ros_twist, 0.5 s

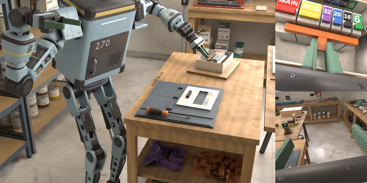R 372 -436 1333, 91 40 -7, 41 -90 15, 110. L 318 589 928, 71 18 -69, 25 -97 0, 15. Base. Camera 1457 -1217 1678, -62 65 -43, 73 69 -1

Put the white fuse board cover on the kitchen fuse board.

right_twist: {linear: {x: 0.000, y: 0.000, z: 0.000}, angular: {x: 0.00, y: 0.00, z: 0.00}}
right_gripper: {position: 0.110}
left_twist: {linear: {x: 0.000, y: 0.000, z: 0.005}, angular: {x: -0.01, y: 0.00, z: 0.00}}
left_gripper: {position: 0.030}
cmd_vel: {linear: {x: 0.000, y: 0.000}, angular: {z: 0.000}}
